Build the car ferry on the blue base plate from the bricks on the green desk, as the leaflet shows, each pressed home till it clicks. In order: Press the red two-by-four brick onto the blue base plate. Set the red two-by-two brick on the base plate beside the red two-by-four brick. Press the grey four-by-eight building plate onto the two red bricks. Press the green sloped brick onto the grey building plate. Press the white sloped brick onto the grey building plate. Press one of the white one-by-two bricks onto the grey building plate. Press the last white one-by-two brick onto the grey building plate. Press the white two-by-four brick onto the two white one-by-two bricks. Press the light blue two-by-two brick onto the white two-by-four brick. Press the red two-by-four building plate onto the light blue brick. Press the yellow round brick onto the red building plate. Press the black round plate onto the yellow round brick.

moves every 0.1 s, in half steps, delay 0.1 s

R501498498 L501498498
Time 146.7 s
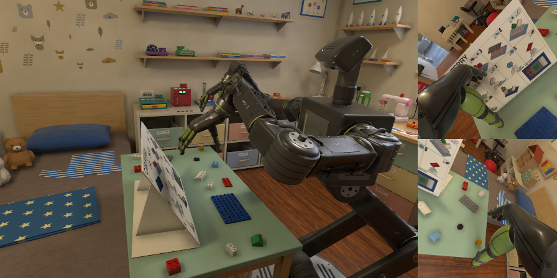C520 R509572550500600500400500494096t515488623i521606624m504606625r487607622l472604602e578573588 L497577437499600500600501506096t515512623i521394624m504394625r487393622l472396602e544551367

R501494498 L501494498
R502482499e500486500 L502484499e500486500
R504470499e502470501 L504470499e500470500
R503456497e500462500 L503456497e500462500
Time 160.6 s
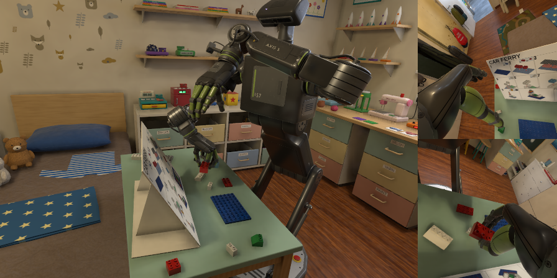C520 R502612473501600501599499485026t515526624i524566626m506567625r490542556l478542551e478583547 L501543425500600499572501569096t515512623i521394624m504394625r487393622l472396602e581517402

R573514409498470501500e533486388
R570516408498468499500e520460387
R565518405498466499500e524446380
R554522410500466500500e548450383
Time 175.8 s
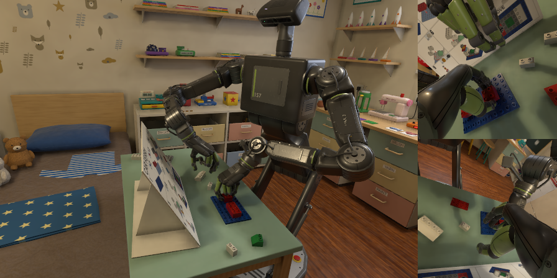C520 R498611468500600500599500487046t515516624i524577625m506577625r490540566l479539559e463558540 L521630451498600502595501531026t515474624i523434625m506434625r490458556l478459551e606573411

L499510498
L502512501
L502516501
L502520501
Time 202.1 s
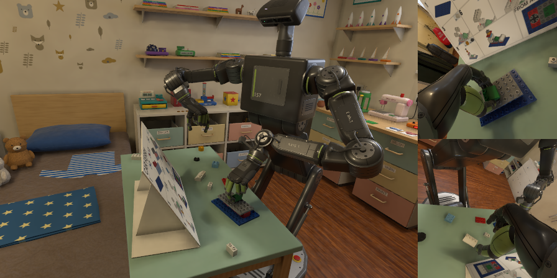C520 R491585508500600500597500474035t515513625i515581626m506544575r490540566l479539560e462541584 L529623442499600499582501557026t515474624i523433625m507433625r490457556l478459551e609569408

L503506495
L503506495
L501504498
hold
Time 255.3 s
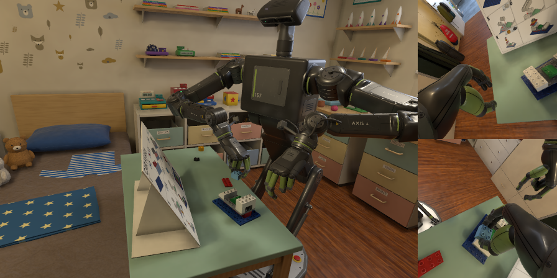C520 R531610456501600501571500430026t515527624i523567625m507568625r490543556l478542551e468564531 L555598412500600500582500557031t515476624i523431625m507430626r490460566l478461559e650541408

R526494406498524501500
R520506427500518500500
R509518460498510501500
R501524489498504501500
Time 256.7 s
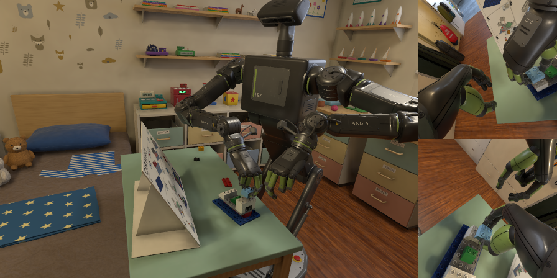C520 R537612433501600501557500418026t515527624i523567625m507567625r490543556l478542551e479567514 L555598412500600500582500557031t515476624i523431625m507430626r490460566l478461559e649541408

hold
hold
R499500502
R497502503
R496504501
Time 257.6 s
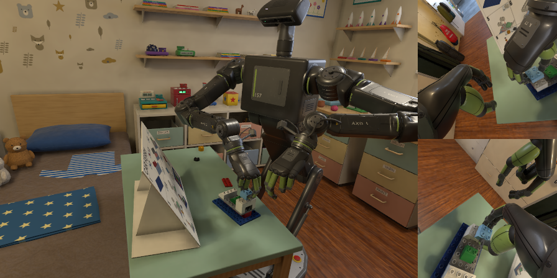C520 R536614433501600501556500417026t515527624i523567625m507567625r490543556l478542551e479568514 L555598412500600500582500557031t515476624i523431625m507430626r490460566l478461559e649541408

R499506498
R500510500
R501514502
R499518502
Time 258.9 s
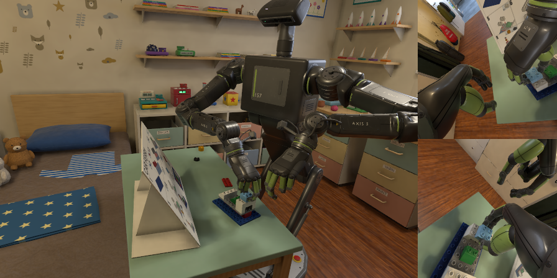C520 R536616432501600501556500417026t515526624i523567625m507567625r490543556l478542551e480569514 L555598412500600500582500557031t515476624i523431625m507430626r490460566l478461559e649541408

R499500502t501508498i500496499m500496499
Rt500499500i500501500m500501500
Rt500497500i500503500m500503500
Rt500495500i500505500m500505500
Rt500493500i500507500m500507500r500500503l500498504
Rt500495500i500504500m500504500r500499504l500499503
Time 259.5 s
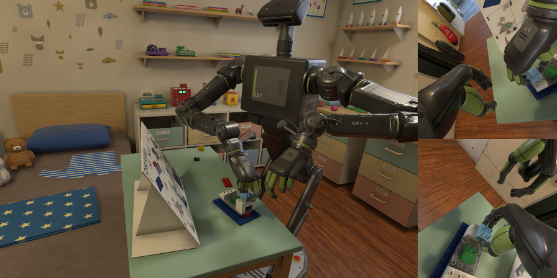C520 R536616432501600501556501417035t515521624i523572625m507572625r490543556l478542551e480569514 L555598412500600500582500557031t515476624i523431625m507430626r490460566l478461559e649541408

Rt500498500r500498507l501498506
R501496502t500498500i500502500m500503500r500499504
R501488502r500500503l500500503
R501478502i500502500r500500502l500500502
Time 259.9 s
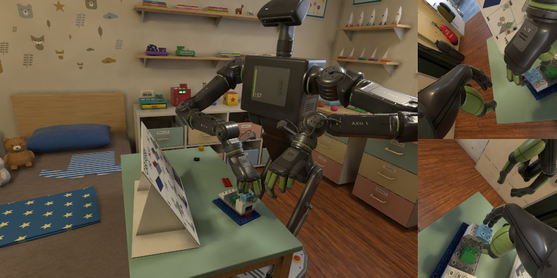C520 R536616432501600501556501417044t515517624i523576625m507576625r490541563l479539557e480568514 L555598412500600500582500557031t515476624i523431625m507430626r490460566l478461559e649541408

R501468502r500500502
R499458504r500500502
R499448504
R501444502r500499501l500500501e488468487
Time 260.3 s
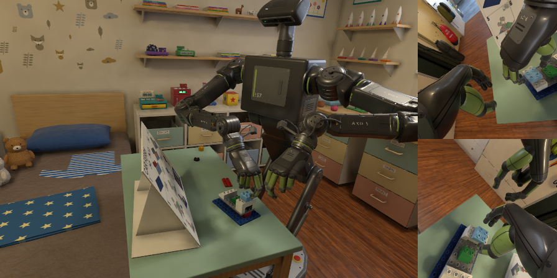C520 R536609432501600501556500417046t515517624i524577625m507578625r490541565l479539559e478565513 L555598412500600500582500557031t515476624i523431625m507430626r490460566l478461559e649541408

R501462502
hold
hold
R499498502
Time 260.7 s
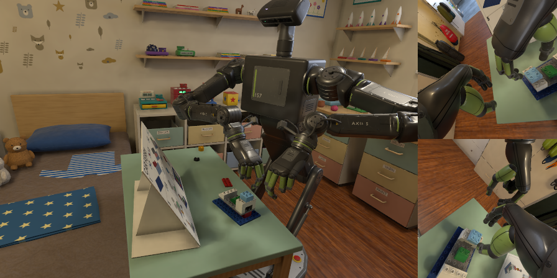C520 R536602432501600501556500417046t515516624i524577625m507578625r490540566l478539560e477562512 L555598412500600500582500557031t515476624i523431625m507430626r490460566l478461559e649541408

hold
Rt500497501i499505501m499495499
R501498502t500488502i497514502m498483489
Rt500479500i495521500m499470471
Rt500477498i494521497m500475461
Rt501484497i495514497m502486464
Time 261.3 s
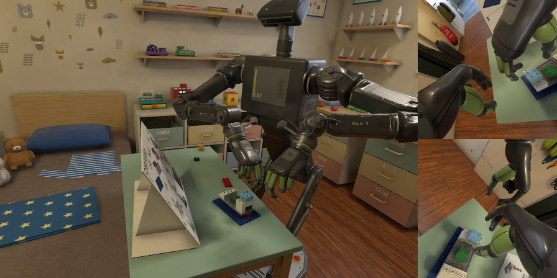C520 R536602432501600501556500417056t515504626i520592627m505557610r490540566l478539560e477562512 L555598412500600500582500557031t515476624i523431625m507430626r490460566l478461559e649541408

Rt500492498m501495483
Rm500498493
Rm500500497
hold
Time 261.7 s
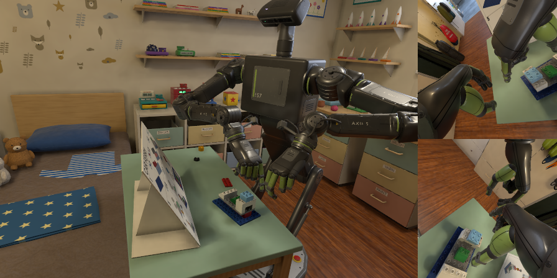C520 R536602432501600501556500417072t515488623i516606624m506543576r490540566l478539560e477562512 L555598412500600500582500557031t515476624i523431625m507430626r490460566l478461559e649541408

Rt500505501i499495501
R496500526498484501500t500516501i499483499
R487504560498464501500t501515500i500484498
R483516587500450500500t500512495i500486490
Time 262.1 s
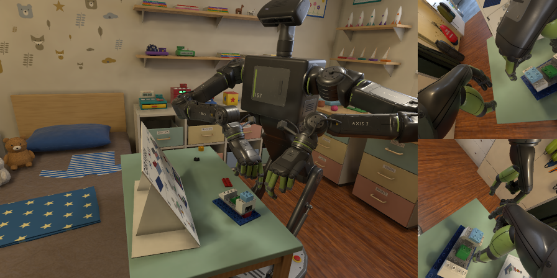C520 R535603438500600500566500425050t515502624i515590623m506543574r490540566l478539560e474562516 L555598412500600500582500557031t515476624i523431625m507430626r490460566l478461559e649541408

R480528598500442500500t500510488i501487484
R479534603500438500500t500511484i501490487
R480536604502436499500t501510488i501497494
R482538604502436499500t500505494i500499499
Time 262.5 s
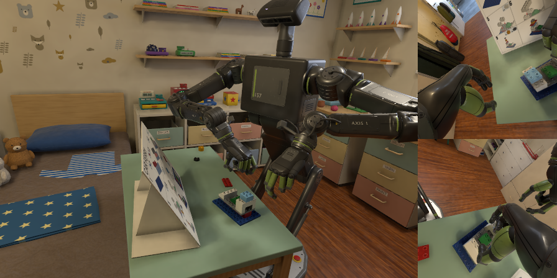C520 R530610459500600500592500461029t516516609i516576608m506543574r490540566l478539560e468563529 L555598412500600500582500557031t515476624i523431625m507430626r490460566l478461559e649541408

R481536602502438499500t499499500i500498499
R480538600502440499500t500501499i500499499
R482540591500444500500
R485544574500456500500
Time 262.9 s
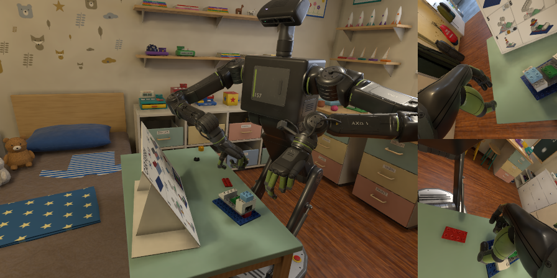C520 R526619480500600499600501505027t516518607i516575607m506543574r490540566l478539560e466564540 L555598412500600500582500557031t515476624i523431625m507430626r490460566l478461559e649541408

R490544549502470499500i500500501
R496530526502484499500
R499512511
hold
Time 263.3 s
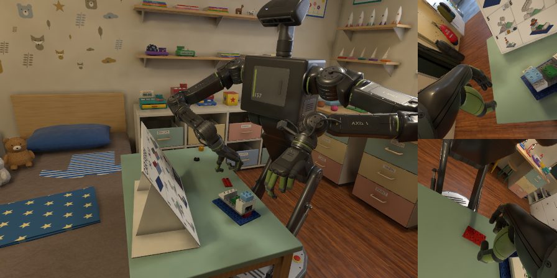C520 R525625486500600500598500519026t516518606i516576608m506543574r490540566l478539560e466566542 L555598412500600500582500557031t515476624i523431625m507430626r490460566l478461559e649541408

R501498502
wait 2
R497528503500502500500
R494556502
R497556503500502500500
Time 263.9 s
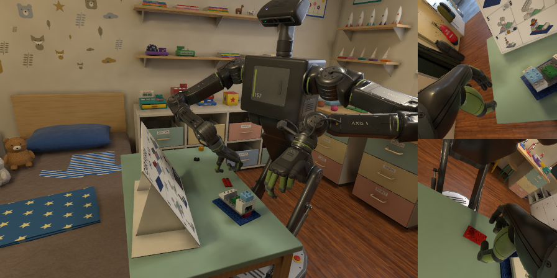C520 R525628486500600500598500518026t516518606i516576608m506543574r490540566l478539560e467567542 L555598412500600500582500557031t515476624i523431625m507430626r490460566l478461559e649541408

R501538502
R501528502
R501524502
R501516502
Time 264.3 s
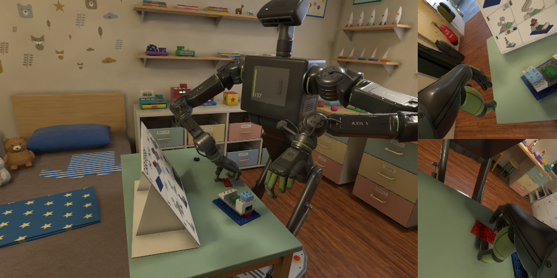C520 R524638486500600501598500517026t516518606i516576608m506543574r490540566l478539560e470571543 L555598412500600500582500557031t515476624i523431625m507430626r490460566l478461559e649541408

R501508502e499498498
R499504502
hold
hold
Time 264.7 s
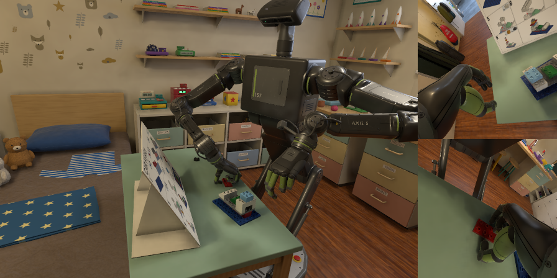C520 R525640486500600500598500517026t516518606i516575607m506543574r490540566l478539560e470571542 L555598412500600500582500557031t515476624i523431625m507430626r490460566l478461559e649541408

Rt501504500i500496501
hold
Rt501504500i501495500
Ri500495500
Ri500496501
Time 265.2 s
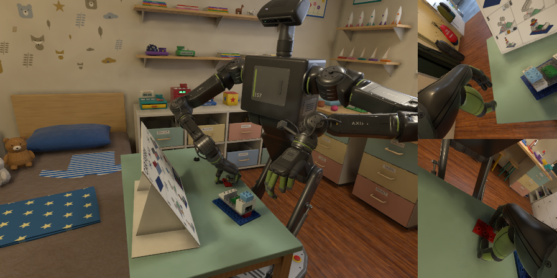C520 R525640486500600500598500517021t517522606i517572607m506543574r490540566l478539560e470572542 L555598412500600500582500557031t515476624i523431625m507430626r490460566l478461559e649541408

Rt499497501i500496501
Ri500496501
Ri500496501
Ri501496500
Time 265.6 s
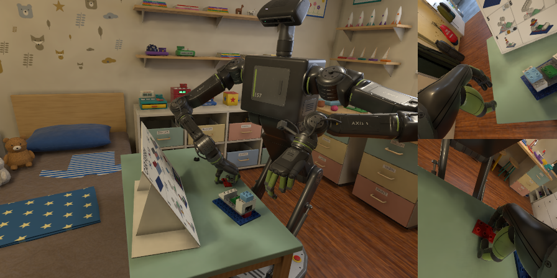C520 R525640486500600500598500517019t516521606i517566607m506543574r490540566l478539560e470572542 L555598412500600500582500557031t515476624i523431625m507430626r490460566l478461559e649541408

Rt500501500i500499500
Rt500505499i500497499m500500498r500500498l501500498
Rt501508498i501495498m500500497r500500497
R499500502i501494498m500500497r500500497l501500497
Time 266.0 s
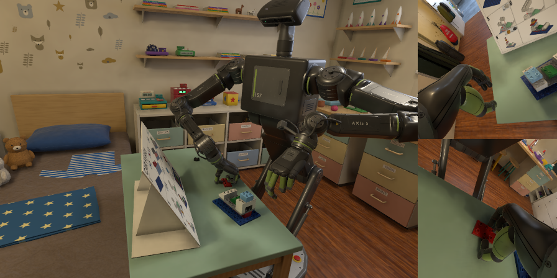C520 R524640486500600500598500518017t516523606i518565607m506543573r490540565l479539559e470571542 L555598412500600500582500557031t515476624i523431625m507430626r490460566l478461559e649541408

R499496504m500500497r500500497
R499490504m500500497r500500497l501500497
R501484502i501492497m500500497r500500497
R501478502
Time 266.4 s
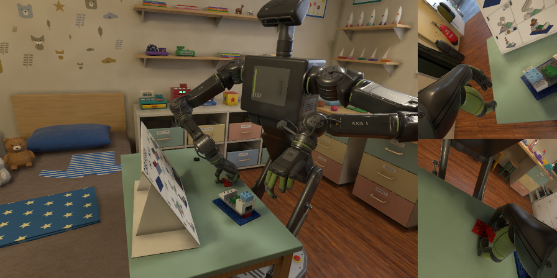C520 R524639487500600500598500517016t518524607i517567608m506543569r490540561l479539555e469571542 L555598412500600500582500557031t515476624i523431625m507430626r490460566l478461559e649541408

R501474502t499504498m500500497r500501497l500500498
R499468502
R499462502i502491496m500500497l500501498
R501468502
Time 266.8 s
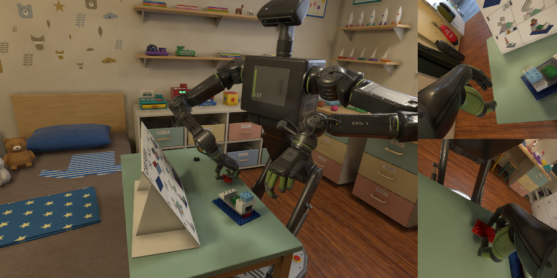C520 R524633487500600500598500517016t518524607i517566608m506543566r491540558l479539553e468568543 L555598412500600500582500557031t515476624i523431625m507430626r490460566l478461559e649541408

R501482502m500501498r499501499l500501499
hold
hold
Rt499504497m500501499r500501499l500501499
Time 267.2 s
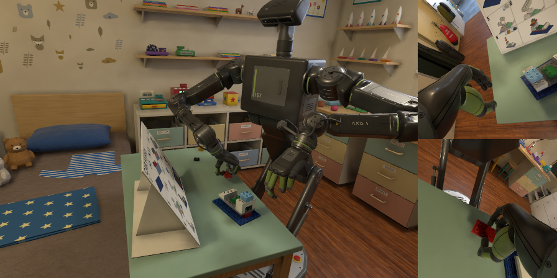C520 R524630486500600500598500517016t517524607i518566608m506545563r490542556l478541551e467568543 L555598412500600500582500557031t515476624i523431625m507430626r490460566l478461559e649541408

hold
hold
R502500501
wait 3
R507470481500514500500t499506497i501490495r500501500
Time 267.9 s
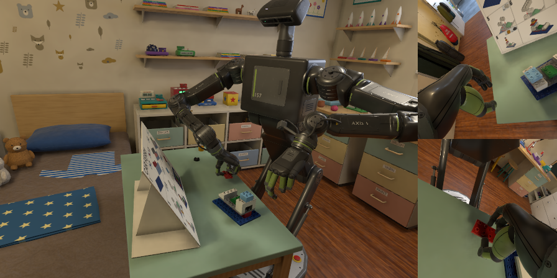C520 R525630486500600500598500517016t517524607i518566608m506545563r490542556l478541551e467568543 L555598412500600500582500557031t515476624i523431625m507430626r490460566l478461559e649541408

R512444457502530499500t499511494i502485492m500500501
R517438432504544499500t500513494i503484492
R520446416504552501500t500516493i504481491
R521450406504558499500m500500499e507486448
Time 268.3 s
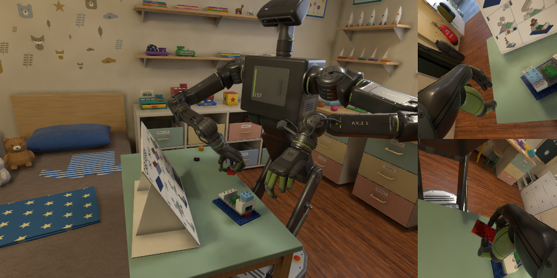C520 R527619475501600502600500492016t517525607i518566608m506545563r490543556l478541551e467566539 L555598412500600500582500557031t515476624i523431625m507430626r490460566l478461559e649541408

R521452404502560499500
R519458404502560499500
R519464404501560498500
R519474404501560498500
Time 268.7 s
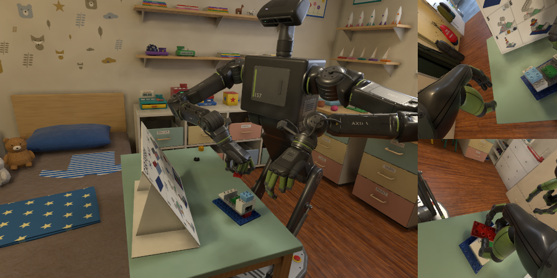C520 R532610454503600505587500450016t516525608i524565609m506545562r490543556l478541551e469563527 L555598412500600500582500557031t515476624i523431625m507430626r490460566l478461559e649541408

R518488407501560498500t503516492
R516506422499550496500
R514522443499538496500
R508530470499522498500
